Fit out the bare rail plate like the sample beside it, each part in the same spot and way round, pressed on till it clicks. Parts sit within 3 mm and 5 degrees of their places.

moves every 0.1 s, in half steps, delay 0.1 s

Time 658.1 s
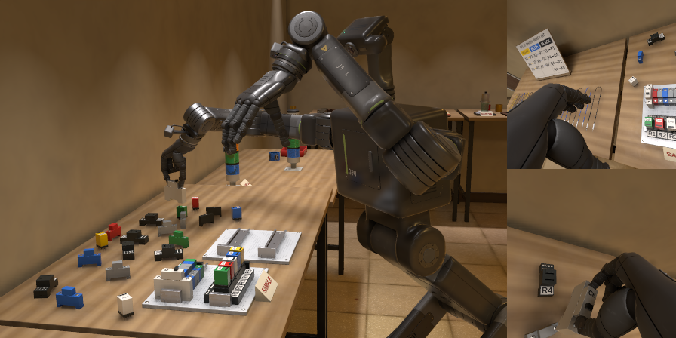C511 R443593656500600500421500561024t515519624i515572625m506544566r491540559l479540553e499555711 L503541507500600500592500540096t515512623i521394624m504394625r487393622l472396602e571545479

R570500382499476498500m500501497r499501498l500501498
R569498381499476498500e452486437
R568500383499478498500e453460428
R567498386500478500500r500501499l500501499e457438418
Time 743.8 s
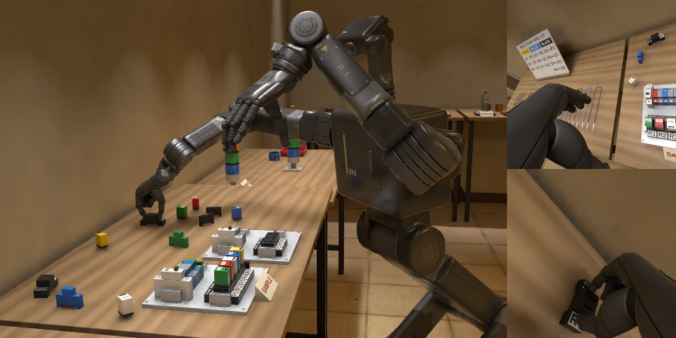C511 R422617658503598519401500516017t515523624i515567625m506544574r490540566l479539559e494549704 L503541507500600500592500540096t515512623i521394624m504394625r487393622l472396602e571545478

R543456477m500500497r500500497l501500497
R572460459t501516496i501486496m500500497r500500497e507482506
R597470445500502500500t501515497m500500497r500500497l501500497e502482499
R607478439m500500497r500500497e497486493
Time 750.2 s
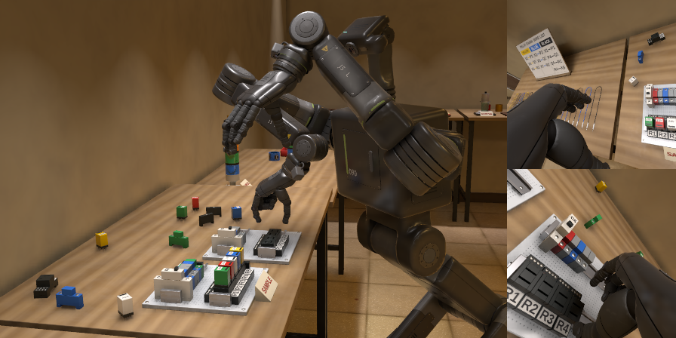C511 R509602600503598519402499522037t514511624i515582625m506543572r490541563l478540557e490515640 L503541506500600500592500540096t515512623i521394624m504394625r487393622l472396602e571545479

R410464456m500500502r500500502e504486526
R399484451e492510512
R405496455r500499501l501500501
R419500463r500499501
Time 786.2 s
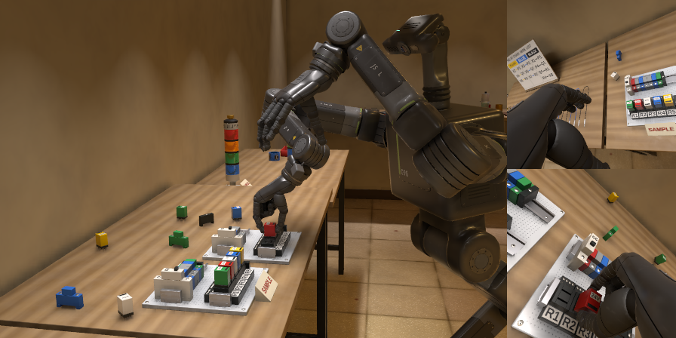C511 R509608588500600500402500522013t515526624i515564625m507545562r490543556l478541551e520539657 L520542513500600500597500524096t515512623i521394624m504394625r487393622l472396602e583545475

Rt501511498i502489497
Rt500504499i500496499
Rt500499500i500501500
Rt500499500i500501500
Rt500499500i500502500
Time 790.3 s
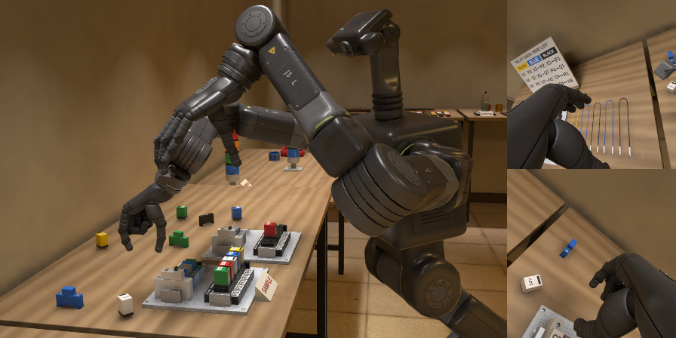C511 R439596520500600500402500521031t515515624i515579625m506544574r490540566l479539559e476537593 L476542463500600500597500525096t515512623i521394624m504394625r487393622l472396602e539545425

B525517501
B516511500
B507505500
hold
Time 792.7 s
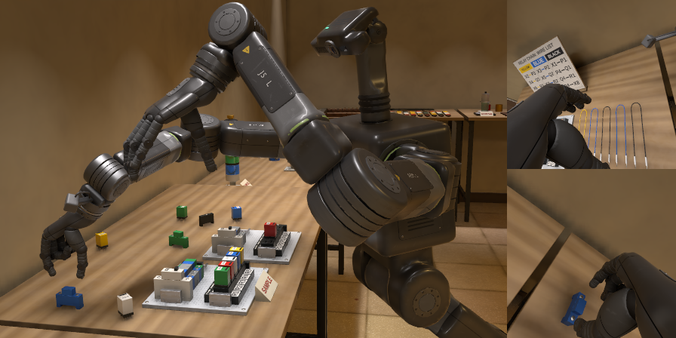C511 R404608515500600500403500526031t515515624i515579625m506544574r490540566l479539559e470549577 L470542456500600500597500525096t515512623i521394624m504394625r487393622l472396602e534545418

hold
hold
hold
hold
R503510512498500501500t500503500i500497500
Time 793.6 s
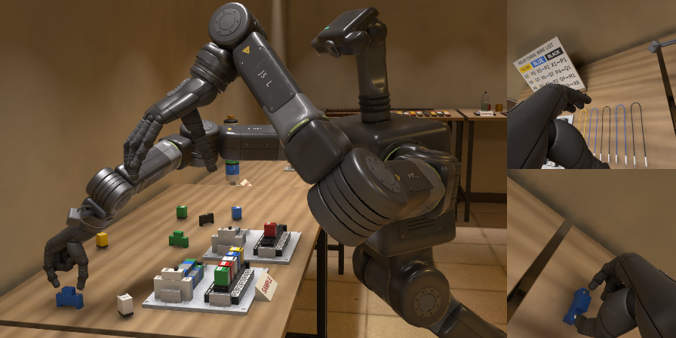C511 R404614517500600500404500526023t515520624i515573626m506544574r490540566l479539559e469552579 L470542456500600500597500525096t515512623i521394624m504394625r487393622l472396602e534545418

Rt500504500i500495500
Rt500504500i500494500
Rt500504500i500494500
Rt500505500i500494500
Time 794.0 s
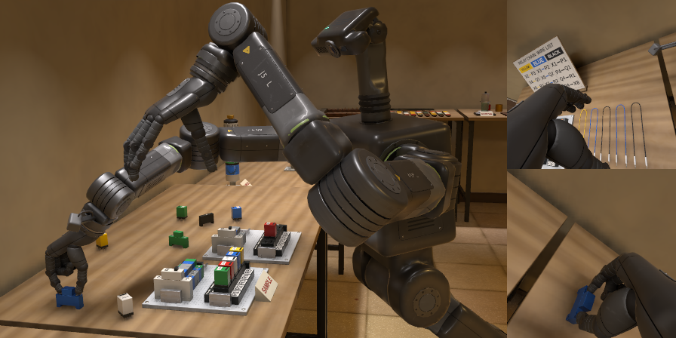C511 R404615517500600500404500526015t515525625i515567626m506544574r490540566l479539559e469553579 L470542456500600500597500525096t515512623i521394624m504394625r487393622l472396602e534545418

Rt500505500i500494500
Rt500505500i500494500
Rt500504499i500495499
R501494504t501509497i502490496m500500498r500500498l500501498
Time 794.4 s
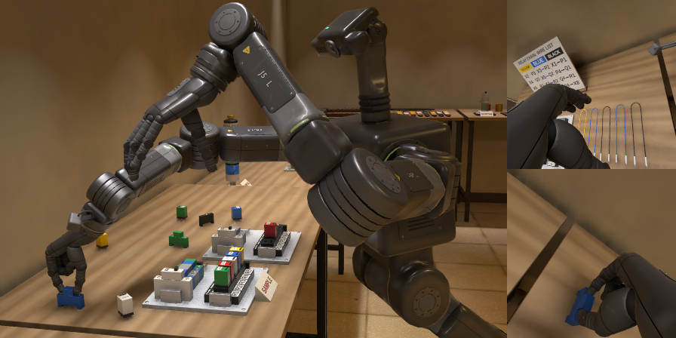C511 R404615517500600500404500526011t515527625i515563626m506544574r490540566l479539559e469552579 L470542456500600500597500525096t515512623i521394624m504394625r487393622l472396602e534545418

R501478504t501515495i502486494m500500497r500500497l501500497
R504456505500498500500m500500497r500500497l501500497
R512430515500492500500t501516496i502486496m500500497r500500497l501500497
R524414527500480500500m500500497r500500497e498444556
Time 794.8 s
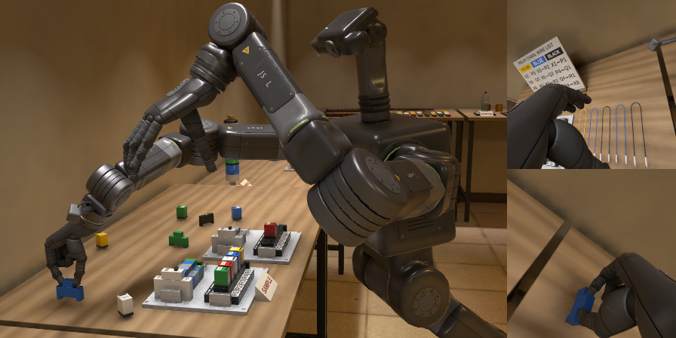C511 R405607518500600500403500524010t515528624i515562625m506544571r490540562l479539556e469548582 L470542456500600500597500525096t515512623i521394624m504394625r487393622l472396602e534545418

R537412546500462500500m500500497r500500497l500500498
R553424559500444500500t501514496m500500497r500500497l500500498
R562440570500432500500
R564454571500430500500m500500497r500501498l500501498
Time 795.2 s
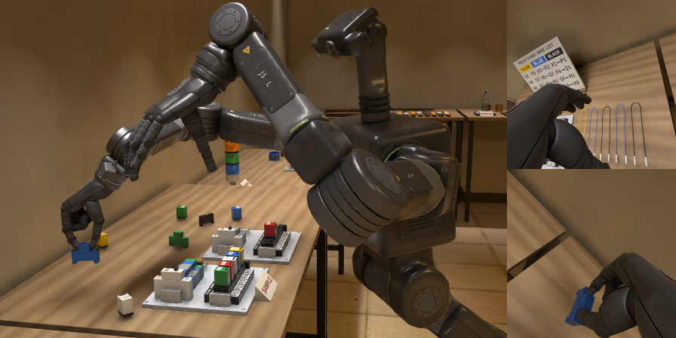C511 R414591529499600500401499488010t515529624i515562626m506544567r491540559l479539553e470539606 L470542456500600500597500525096t515512623i521394624m504394625r487393622l472396602e533545418

R565466573499430498500e535500632
R568474574499430498500m500500497e544504624
R568480576499428498500r499501499l500501499
R568480576500428500500
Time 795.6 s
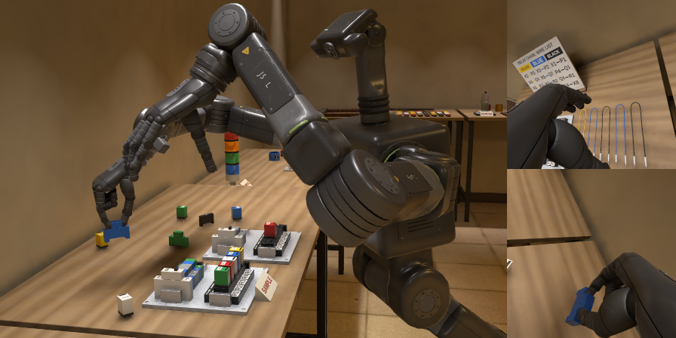C511 R428585544499600500419499442010t515529624i515562626m506545564r490541557l479541552e479539632 L470541456500600500597500525096t515512623i521394624m504394625r487393622l472396602e534544418

R569492578500430500500
R568492576499430498500m500501499r500501499l500501499
R569496578501428497500
R570498576501428497500
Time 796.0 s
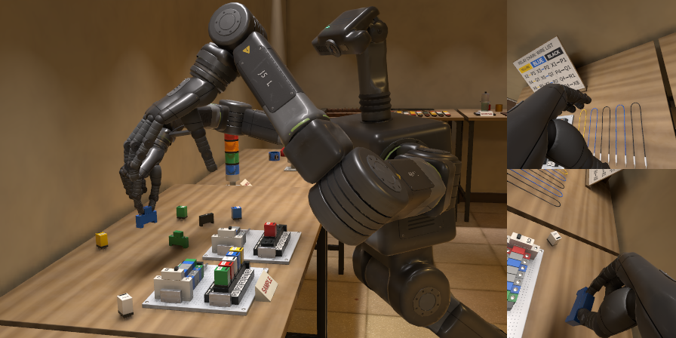C511 R442584560499600500456499410010t515529624i515562626m506545563r490542556l478542551e490546650 L470542456500600500597500525096t515512623i521394624m504394625r487393622l472396602e534545418

R570500576499428498500
R570500576499428498500
R571500577500428500500
R568498576500428500500
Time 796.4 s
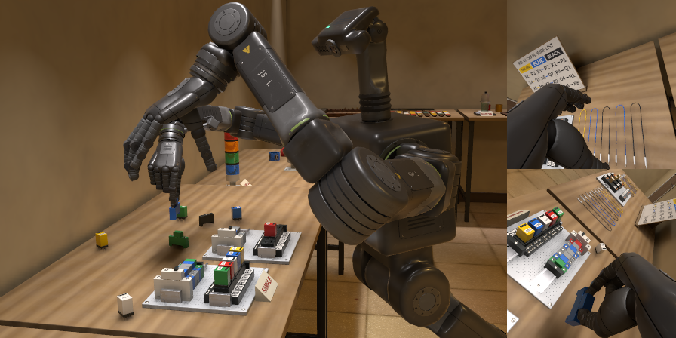C511 R456584576499600499506499400010t515529624i515562626m506545563r490542556l478542551e499551659 L470542456500600500597500525096t515512623i521394624m504394625r487393622l472396602e534545418

R568498576501428497500
R569500578501428497500
R570500576501430497500
R570500576501428497500
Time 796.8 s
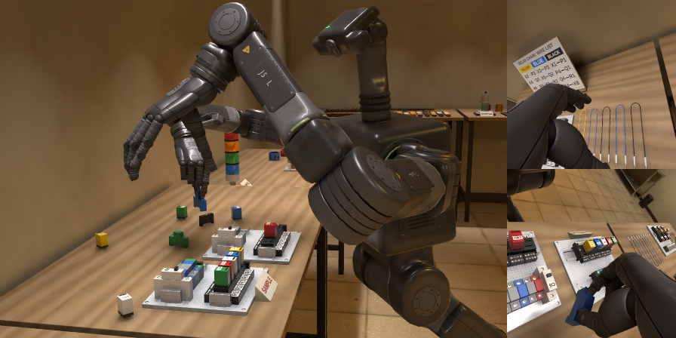C511 R470584592499600499553500415010t515529624i515562626m506545563r490542556l478542551e506553664 L470542456500600500597500525096t515512623i521394624m504394625r487393622l472396602e534545418

R570500576501428497500
R568504574502430499500
R560526567502430499500
R549554554501432497500
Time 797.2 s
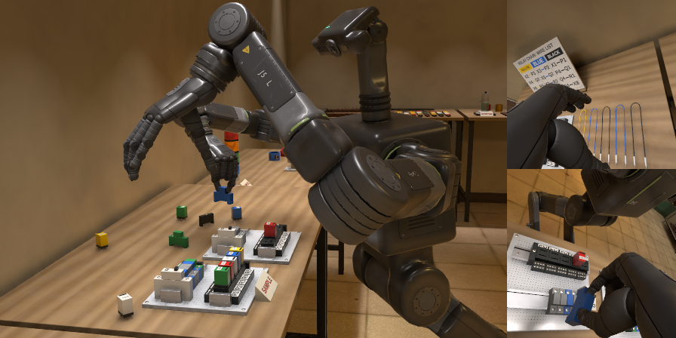C511 R483586607499600499587500452010t515529624i515562626m506545563r490542556l478542551e513554668 L470542457500600500597500525096t515512623i521394624m504394625r487393622l472396602e534545418

R533580534501446497500
R517592517502464499500
R506578504502482499500
R503556501
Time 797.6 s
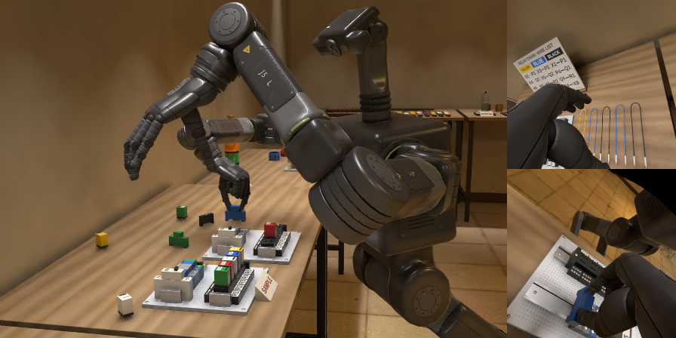C511 R488603612500600499598500478010t515529624i515562626m506545563r490542556l478542551e514557669 L470542457500600500597500525096t515512623i521394624m504394625r487393622l472396602e534545418

R502528499
R502508499
hold
hold
hold
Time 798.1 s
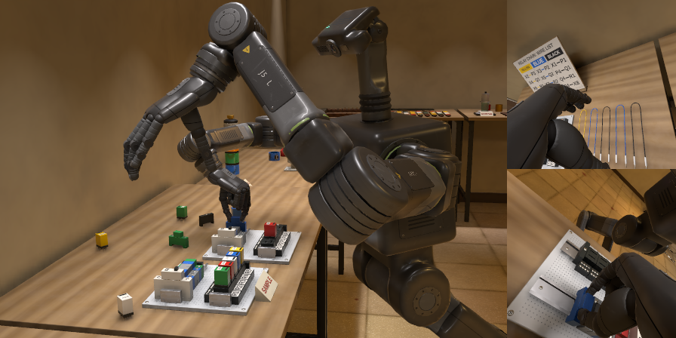C511 R488607612500600499598500479010t515529624i515562626m506545563r490542556l478542551e514558669 L470542457500600500597500525096t515512623i521394624m504394625r487393622l472396602e534545418

hold
R501496497
R502496495
hold
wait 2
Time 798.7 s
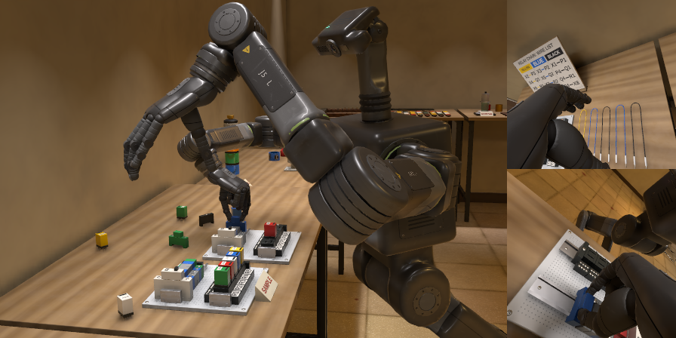C511 R488607612500600499598500478010t515529624i515562626m506545563r490542556l478542551e514558669 L470542456500600500597500525096t515512623i521394624m504394625r487393622l472396602e534545418

R505506490500502500500
R505514479502504499500
R505518479
R502516489
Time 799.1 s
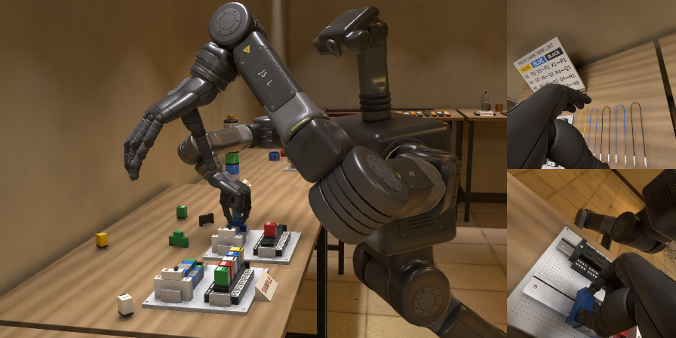C511 R488610609501600500597499477010t515529624i515562626m506545563r490542556l478542551e512558668 L470542457500600500597500525096t515512623i521394624m504394625r487393622l472396602e534545418

R500520496
R502526499
R502524499
R502528499
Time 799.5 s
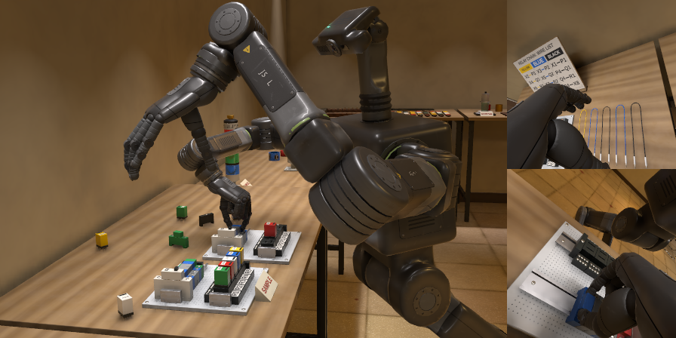C511 R488612608500600500597500477010t515528624i515561625m506545563r490542556l478542551e512559667 L471541456500600500597500525096t515512623i521394624m504394625r487393622l472396602e534545418

hold
R499526503
R498510501
R498494501
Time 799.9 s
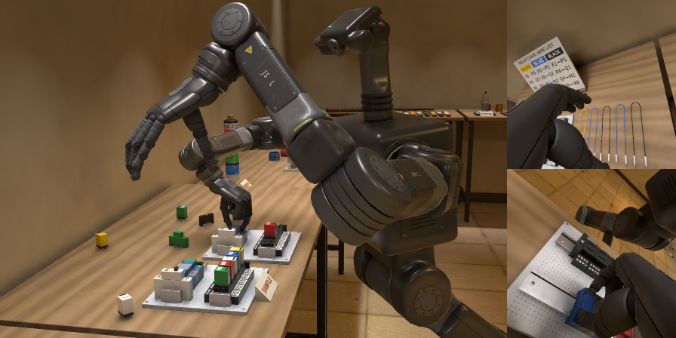C511 R488612608500600500597500477011t515527624i515561625m506545563r490542556l478542551e512559667 L471542456500600500597500525096t515512623i521394624m504394625r487393622l472396602e534545418

R500490500
hold
Ri502485495r500501500
hold
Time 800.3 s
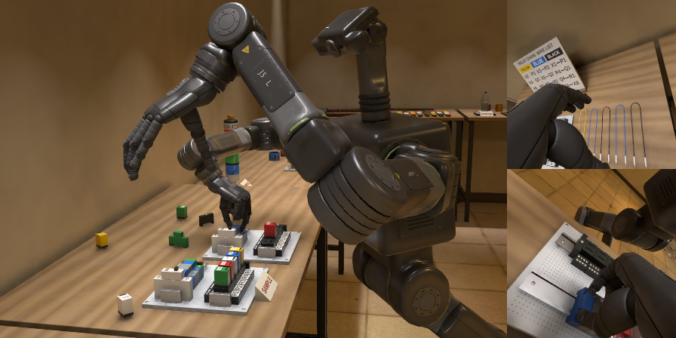C511 R488612608501600500597499477010t515528624i515562626m506545563r490542556l478542551e512559667 L470542457500600500597500525096t515512623i521394624m504394625r487393622l472396602e534545418

Rt501511497i502488496
Rt500504499i500496499
R502496499t500499500i500501500r500499500
R501498497t500499500i500501500
Rt500499500i500502500
R502496499t500498500i500502500
R502490499t500495500i500507500m500500502r500500501l500499501
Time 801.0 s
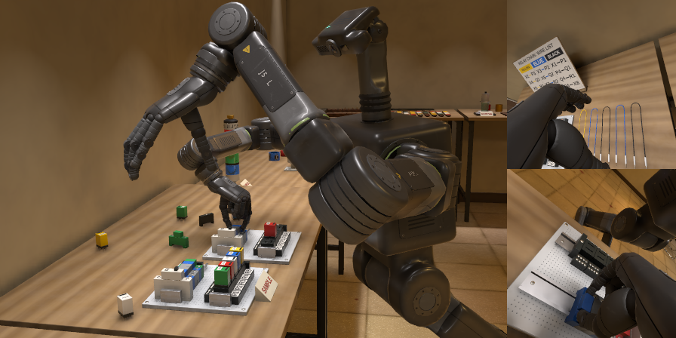C511 R488612608501600500597499477014t515526624i515564626m506545563r490542556l478542551e512559667 L470542456500600500597500525096t515512623i521394624m504394625r487393622l472396602e534545418

R500474496t500490500i500512500m500501504r500499502l501497503
R495458487t500488500i500514500m500499506r500499506l500499504
R481448462500504500500t500492500m500500506r500499504l501498504
R467446433500508500500m500499505l501499505
